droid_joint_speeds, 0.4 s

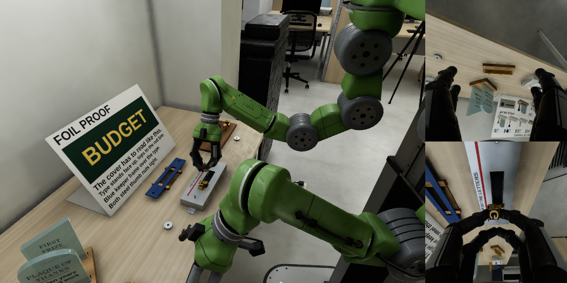R joints 10 -15 56 78 144 149 -40, 487 -167 919, 12 38 -92, -94 33 1, 9, tips 18 -15 147, 18 10 144, -18 5 145, -18 -4 145. L joints 4 -44 81 89 140 119 49, 481 227 986, 47 3 -88, -7 100 0, 126, tips 18 74 147, 18 -74 147, -18 -74 147, -18 74 147. Torso joints 713. Base. Camera 415 487 1478, 5 -82 -57, -100 -6 -1

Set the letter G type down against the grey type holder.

[-0.16, -0.01, 0.19, -0.35, -0.80, -0.04, -0.18, 1.00, 0.000, 0.000, 0.000, 0.000, -0.003, -0.003, 0.000, 0.000, 0.000, 0.000, 0.000, 0.000, 0.00, 0.00, 0.00, 0.00, 0.00, 0.00, 0.00, 0.00, 0.000, 0.000, 0.000, 0.000, 0.000, 0.000, 0.000, 0.000, 0.000, 0.000, 0.000, 0.000, 0.000, 0.000, 0.000, 0.000]
